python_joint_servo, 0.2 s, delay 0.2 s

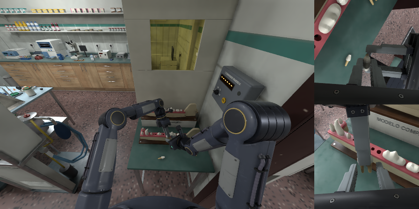R joints -27 34 -25 130 -36 -28 9, 472 -82 168, 62 41 -67, 56 -83 0, 35. L joints -11 67 22 56 -7 85 -27, 491 -68 184, -48 -32 -81, -70 -41 58, 13. Torso joints 564. Base. Camera 60 0 790, 78 1 -62, 1 -100 0
right.servo_j([-0.476, 0.587, -0.439, 2.278, -0.634, -0.480, 0.154])
right.gripper.move(0.035)
left.servo_j([-0.190, 1.166, 0.387, 0.978, -0.128, 1.492, -0.468])
left.gripper.move(0.013)
torso.move(0.564)
base.move(0.000, 0.000, 0.000)

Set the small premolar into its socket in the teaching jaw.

right.servo_j([-0.461, 0.438, -0.439, 2.339, -0.678, -0.355, 0.191])
left.servo_j([-0.197, 1.169, 0.382, 0.948, -0.145, 1.521, -0.491])
left.gripper.move(0.009)
